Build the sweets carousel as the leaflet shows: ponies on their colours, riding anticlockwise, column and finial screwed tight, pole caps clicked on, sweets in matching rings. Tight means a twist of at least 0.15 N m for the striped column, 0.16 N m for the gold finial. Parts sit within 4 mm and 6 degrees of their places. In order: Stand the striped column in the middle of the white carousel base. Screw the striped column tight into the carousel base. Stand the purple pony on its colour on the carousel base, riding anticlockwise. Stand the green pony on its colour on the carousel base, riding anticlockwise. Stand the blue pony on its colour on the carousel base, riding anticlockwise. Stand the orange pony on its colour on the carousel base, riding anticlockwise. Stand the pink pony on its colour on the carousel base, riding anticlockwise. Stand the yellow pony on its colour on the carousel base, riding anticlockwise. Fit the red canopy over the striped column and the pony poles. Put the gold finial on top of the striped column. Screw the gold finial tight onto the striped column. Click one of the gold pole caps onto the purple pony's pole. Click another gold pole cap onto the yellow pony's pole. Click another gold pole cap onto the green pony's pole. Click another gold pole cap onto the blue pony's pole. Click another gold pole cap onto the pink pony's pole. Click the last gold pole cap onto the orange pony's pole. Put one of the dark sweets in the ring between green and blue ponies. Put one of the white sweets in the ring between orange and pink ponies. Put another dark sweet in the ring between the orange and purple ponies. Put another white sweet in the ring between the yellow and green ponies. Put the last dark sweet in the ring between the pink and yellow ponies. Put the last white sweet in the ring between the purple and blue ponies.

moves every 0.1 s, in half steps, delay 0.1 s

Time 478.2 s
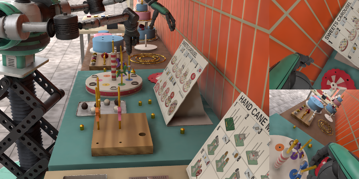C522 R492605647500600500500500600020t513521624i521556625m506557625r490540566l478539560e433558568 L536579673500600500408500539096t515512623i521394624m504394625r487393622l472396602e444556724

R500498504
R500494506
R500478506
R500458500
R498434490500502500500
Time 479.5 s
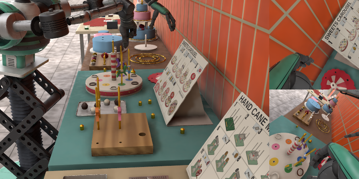C522 R489590622500600500505500600021t512521624i521557625m506557625r490540566l478539560e425552544 L536579673500600500408500539096t515512623i521394624m504394625r487393622l472396602e443555724

R482506382500504502500e450508426
R484504380500504502500e450504434
R484504380500504502500e448506440
R484502382500504500500e452508448
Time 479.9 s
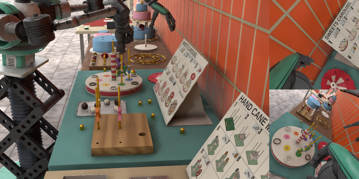C522 R485592595500600500508500600021t512521624i521557625m506557625r490540566l478539560e415554529 L536579673500600500408500539096t515512623i521394624m504394625r487393622l472396602e444556724

R484504384500504500500e452508454
R484504384498504502500e456506462
R484504382498506502500e458504466
R484504382e458504470
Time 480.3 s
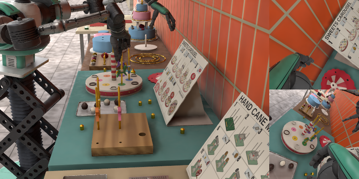C522 R482592572500600500511500599021t512521624i521556625m506557625r490540566l478539560e405556519 L536579673500600500408500539096t515512623i521394624m504394625r487393622l472396602e443556724

R484504382500504500500e462504474
R484504382500504500500e466502478
R484504382500506500500
R484504382
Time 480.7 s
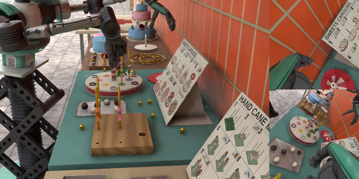C522 R478593548500600500514500599021t512521624i521557625m506557625r490540566l478539560e397557513 L536579673500600500408500539096t515512623i521394624m504394625r487393622l472396602e443556724

R484502384498504500500
R484504386498504500500
R484504392498504502500e500494502
R488502416500504502500e508490504
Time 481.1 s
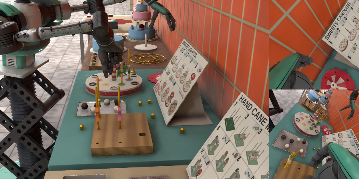C522 R476594527501600500517500599021t512521624i521556625m506557625r490540566l478539560e393558511 L536579673500600500408500539096t515512623i521394624m504394625r487393622l472396602e444556724

R492500446
R496500474
hold
hold
